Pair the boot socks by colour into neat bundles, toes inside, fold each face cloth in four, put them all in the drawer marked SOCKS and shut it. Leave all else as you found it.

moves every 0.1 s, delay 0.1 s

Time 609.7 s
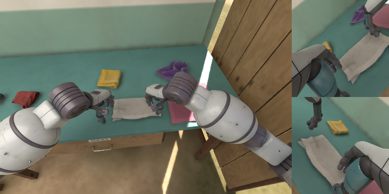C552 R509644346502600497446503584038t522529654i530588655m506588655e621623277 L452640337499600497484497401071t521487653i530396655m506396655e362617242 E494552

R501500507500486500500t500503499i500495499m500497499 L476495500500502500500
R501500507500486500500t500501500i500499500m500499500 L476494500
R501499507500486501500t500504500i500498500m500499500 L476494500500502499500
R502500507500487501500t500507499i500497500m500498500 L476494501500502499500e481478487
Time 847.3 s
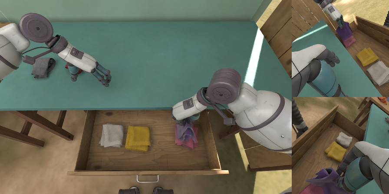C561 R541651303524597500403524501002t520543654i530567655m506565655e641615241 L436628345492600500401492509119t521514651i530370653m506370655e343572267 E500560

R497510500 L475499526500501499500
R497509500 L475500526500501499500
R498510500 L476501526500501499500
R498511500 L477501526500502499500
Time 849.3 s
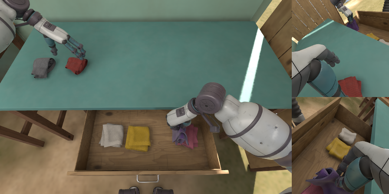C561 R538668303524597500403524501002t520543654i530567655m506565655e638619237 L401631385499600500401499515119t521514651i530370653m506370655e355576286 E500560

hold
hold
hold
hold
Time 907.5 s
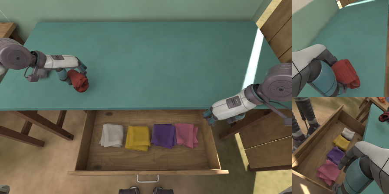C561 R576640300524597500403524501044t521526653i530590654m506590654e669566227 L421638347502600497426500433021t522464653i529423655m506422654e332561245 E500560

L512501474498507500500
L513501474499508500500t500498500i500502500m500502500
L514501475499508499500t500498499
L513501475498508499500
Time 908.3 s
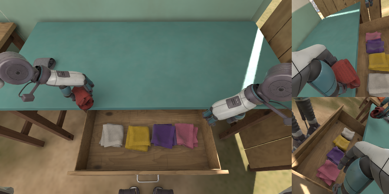C561 R576640300525597500403525501044t521526653i530590654m506590654e669566227 L431639325502600494413499451019t522463653i529424655m506424654e330557240 E500560

L512502476498508499500e499496499
L512502476498507499500
L511501476499507500500
L511502476498508500500
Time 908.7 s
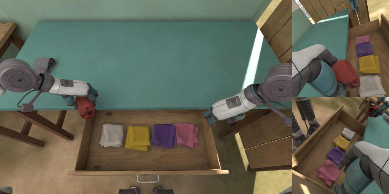C561 R576640300525597500403524501044t521526653i530590654m506590654e669566227 L437640315502600492408499461019t522463653i529424655m506424654e330556239 E500560

L511503477498508499500
L511503478498507499500
L511505478499506500500
L511508478499506500500
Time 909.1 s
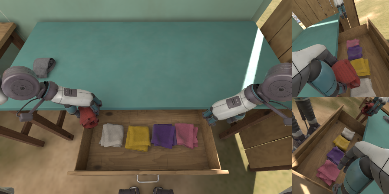C561 R576640300525597500403525501044t521526653i530590654m506590654e669566227 L441641305501600490404498471019t522463653i529424655m506424654e330557238 E500560

L511511478498506500500
L510513478498506500500
L510517478499506500500
L510519478499507500500
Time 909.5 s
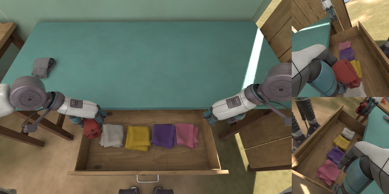C561 R576640300524597500403524501044t521526653i530590654m506590654e669566227 L446647296500599488402498480019t522463653i529424655m506424654e331560238 E500560

L509520480498507500500
L508521481498506500500
L508523482499506500500
L508523484499506500500
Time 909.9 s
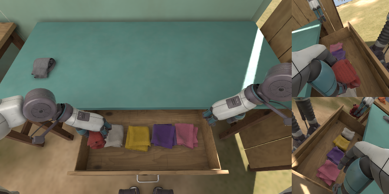C561 R576640300524597500403524501044t521526653i530590654m506590654e669566227 L449655288499599486401497488019t522463653i529424655m506424654e332565239 E500560

L506522485499505500500
L505522487499505500500e504512505
L505523489
L505524491500502500500
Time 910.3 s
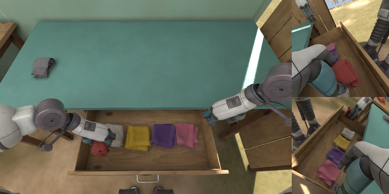C561 R576640299524597500403524501044t521526653i530590654m506590654e669565227 L452666281498599485400497496019t522463653i529424655m506424654e334572241 E500560

L504525491500502500500
L503526491500502500500
L503527492
L502528493500502500500
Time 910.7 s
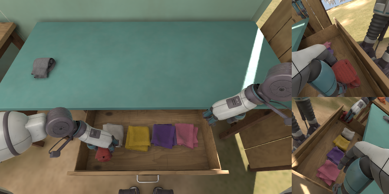C561 R576640299524597500403524501044t521526653i530590654m506590654e669565227 L453677278498599485400497498019t522463653i529424655m506424654e337579241 E500560

L501527494
L501527495
L501527495
L501527496
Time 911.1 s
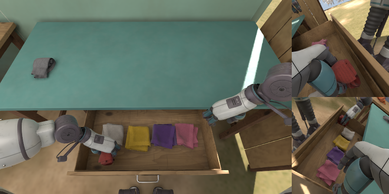C561 R576640299524597500403524501044t521526653i530590654m506590654e669565227 L453687275497599485400497500019t522463653i529424655m506424654e338583241 E500560

L500524496
L500520497
L500514499
L500509499
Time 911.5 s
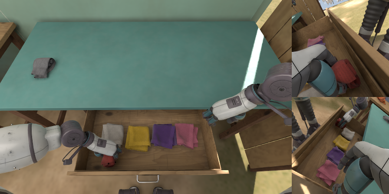C561 R576640299525597500403525501044t521526653i530590654m506590654e669565227 L454698274498599485400497500019t522463653i529424655m506424654e341590241 E500560

hold
L500501499
L500500500
hold
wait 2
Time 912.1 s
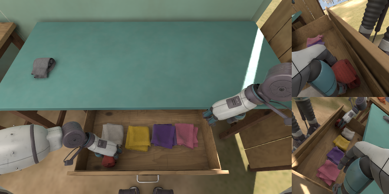C561 R576640299525597500403525501044t521526653i530590654m506590654e669565227 L454699274497599485400497500019t522463653i529424655m506424654e341590241 E500560

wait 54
L500502500
L500504499
L500506498500501500500e501501503
L500508498
L500509499
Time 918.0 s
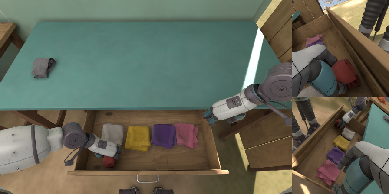C561 R576640299525597500403525501044t521526653i530590654m506590654e669565227 L454701273497599485400497501019t522463653i529424655m506424654e342591242 E500560

L500509499
L500508499
L500507499
L500505499
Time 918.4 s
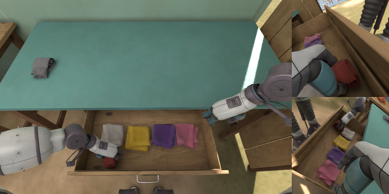C561 R576640299524597500403524501044t521526653i530590654m506590654e669565227 L454704273497599485400497501019t522463653i529424655m506424654e343593242 E500560

L499504499
hold
hold
hold
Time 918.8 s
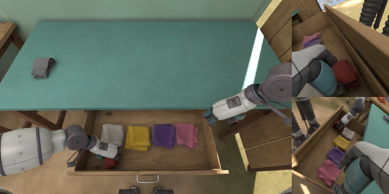C561 R576640299525597500403525501044t521526653i530590654m506590654e669565227 L453706273497599485400497501019t522463653i529424655m506424654e343593242 E500560

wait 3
Lt499500501i500499500m500499501
Lt499515503i501484503m499483503
Lt499537502i500465503m500464504
Lt500545498i500451498m500450499
hold
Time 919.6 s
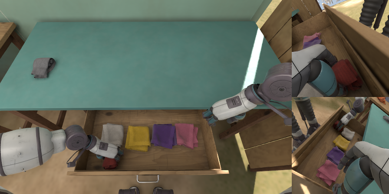C561 R576640299525597500403525501044t521526653i530590654m506590654e669565227 L453706273497599485400497501068t521487657i530398659m506399659e343593242 E500560

Lt501519496
Li500494498m500494498
hold
hold
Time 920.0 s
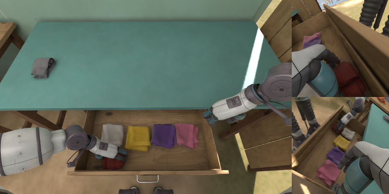C561 R576640299525597500403525501044t521526653i530590654m506590654e669565227 L453706273497599485400497501119t522513652i530371654m506370655e343593242 E500560

hold
hold
hold
hold
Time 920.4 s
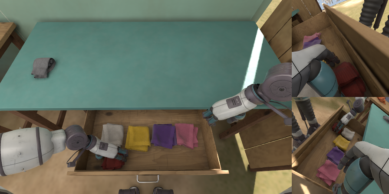C561 R576640299525597500403525501044t521526653i530590654m506590654e669565227 L453706273497599485400497501119t522514652i530370653m506370654e343593242 E500560

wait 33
L501492500
L501482501
L500470502
L500462503500500501500
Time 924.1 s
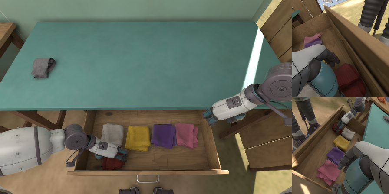C561 R576640299525597500403525501044t521526653i530590654m506590654e669565227 L454701273497599485400497501119t522514652i530370653m506370654e341590241 E500560

L500458505500499501500
L499458506500498500500
L497457508500498500500
L496457510499498500500
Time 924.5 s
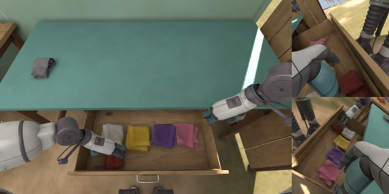C561 R576640299524597500403524501044t521526653i530590654m506590654e669565227 L453685275497599486400496499119t522514652i530370653m506370654e338583241 E500560

L495458512499497500500
L494460514500497500500
L493462516500496500500
L492466517500495499500
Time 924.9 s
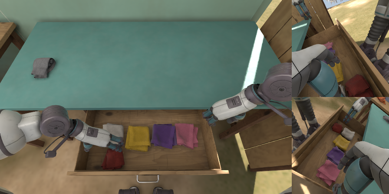C561 R576640299525597500403525501044t521526653i530590654m506590654e669565227 L451665280497599486400496495119t522514652i530370653m506370654e333570240 E500560

L489469520500493500500
L486470523501491500500
L482471527502489500500
L480472530502489500500
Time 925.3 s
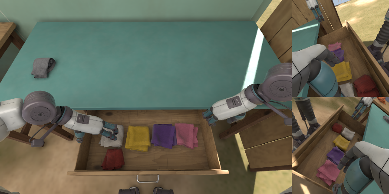C561 R576640299524597500403524501044t521526653i530590654m506590654e669565227 L446651289499599487401497483119t522514652i530370653m506370654e330560237 E500560

L479475531501489500500
L477478533501489500500
L476481533502489500500
L475485532502490500500
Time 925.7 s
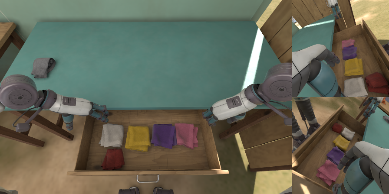C561 R576640299524597500403524501044t521526653i530590654m506590654e669565227 L437641303501599488406497467119t522514652i530370653m506370654e328552234 E500560

L475488531502489500500
L475491530501488501500
L474492530501488501500
L472493530502488501500
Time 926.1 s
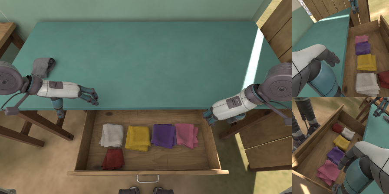C561 R576640299524597500403524501044t521526653i530590654m506590654e669565227 L428636315502600491411498454119t522514652i530370653m506370654e328548232 E500560

L471493530502487501500
L471493530502487501500
L470494530502488501500
L469495530502488501500
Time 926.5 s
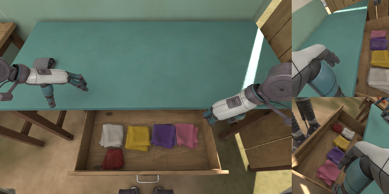C561 R576640299524597500403524501044t521526653i530590654m506590654e669565227 L415633328503600493422498438119t522514652i530370653m506370654e328545231 E500560

L468495530502487501500
L468496530502487501500
L468497530501488501500
L468498529501488501500
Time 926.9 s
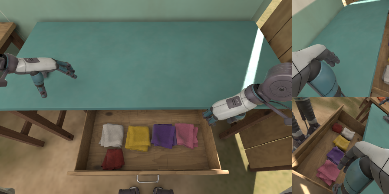C561 R576640299524597500403524501044t521526653i530590654m506590654e669565227 L400631342503600496436499423119t522514652i530370653m506370654e328545231 E500560

L469498530502487501500
L470499530502487502500
L470500530502488502500e502506510
L470501530501489501500e502506511
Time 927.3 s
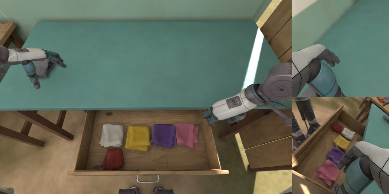C561 R576640299525597500403525501044t521526653i530590654m506590654e669565227 L387630355503600498451499413119t522514652i530370653m506370654e328548234 E500560

L471503530501489501500
L472507529501488502500
L471507530501488502500
L471509530501489501500
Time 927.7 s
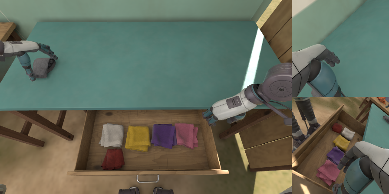C561 R576640299525597500403525501044t521526653i530590654m506590654e669565227 L374632368502600499467499406119t522514652i530370653m506370654e330552240 E500560

L471511530501489501500
L471512529500489502500
L475511526500490502500
L479509522501491502500
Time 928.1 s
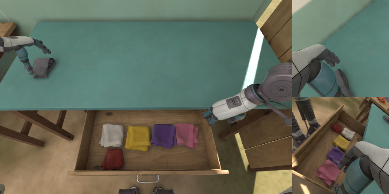C561 R576640299525597500403525501044t521526653i530590654m506590654e669565227 L361636380501600499483499401119t522514652i530370653m506370654e332559247 E500560

L485507516501493502500
L490505511501496501500
L495503505
hold
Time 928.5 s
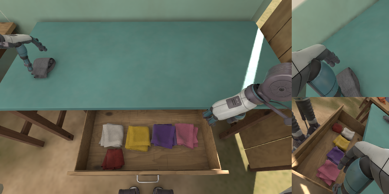C561 R576640299525597500403525501044t521526653i530590654m506590654e669565227 L355639387500600499491499400119t522514652i530370653m506370654e334562251 E500560

hold
hold
hold
L500502502500499500500
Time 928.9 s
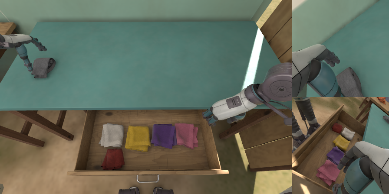C561 R576640299525597500403524501044t521526653i530590654m506590654e669565227 L355639387500600500491500400119t522514652i530370653m506370654e334562251 E500560

L499505505499498500500
L498509507499498500500
L497511509499498500500
L497513508499497501500
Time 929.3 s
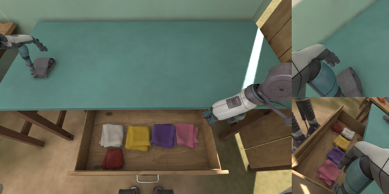C561 R576640299525597500403525501044t521526653i530590654m506590654e669565227 L354642389500600498494498400119t522514652i530370653m506370654e335565254 E500560

L498513506499497501500
L499513504499498500500
L500514503
L500515501500499500500
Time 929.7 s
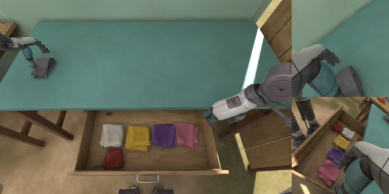C561 R576640299525597500403525501044t521526653i530590654m506590654e669565227 L354648391500600497497497400119t522514652i530370653m506370654e337569257 E500560

L499515501e502502503
L500513501
L500511501
L500509499
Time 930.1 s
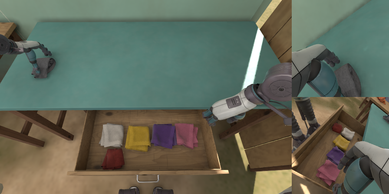C561 R576640300525597500403525501044t521526653i530590654m506590654e669566227 L354654392500600497498497400119t522514652i530370653m506370654e338570258 E500560

L500505500
L500502500
hold
hold
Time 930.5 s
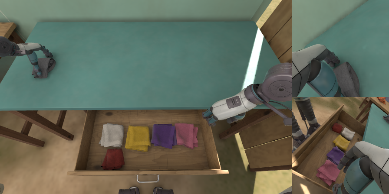C561 R576640300525597500403525501044t521526653i530590654m506590654e669566227 L354655392500600497498497400119t522514652i530370653m506370654e338571258 E500560

hold
Lt500497501i500507501m500504500
Lt500494501i500511501m500508500
L500499499t500491501i500512501m500510500
L500498499t499489500i500511500m500511500
Lt499489500i500510500m500511500
